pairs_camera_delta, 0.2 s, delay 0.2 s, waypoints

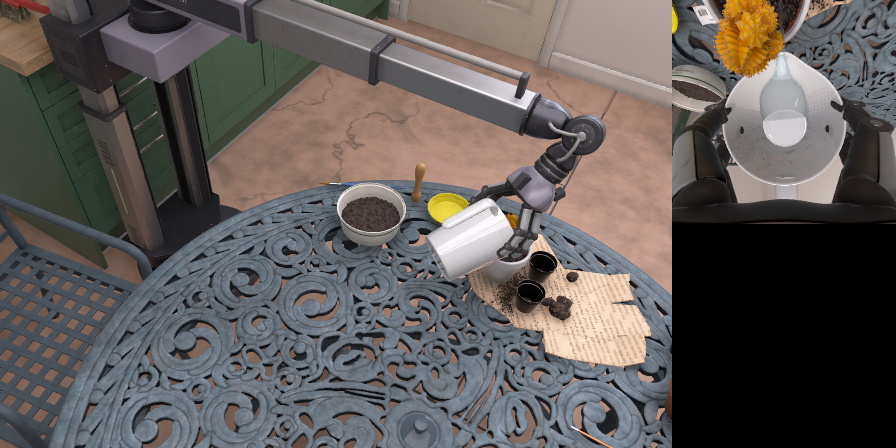R 310 12 1178, -54 70 47, 35 69 -63, 107, tips 19 -63 147, 18 61 147, -18 60 148, -18 -60 148. Camera 1803, 2 -66 -75

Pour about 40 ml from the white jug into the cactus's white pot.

position x=-1 y=-1 z=-2 rotation rx=-0.2 ry=-0.5 rz=+0.5 grip=-15 thumb thumb_x=-1 thumb_y=+28 thumb_z=+3 index index_x=+1 index_y=-45 index_z=-2 middle middle_x=+1 middle_y=-46 middle_z=-3 ring ring_x=+1 ring_y=+43 ring_z=-2
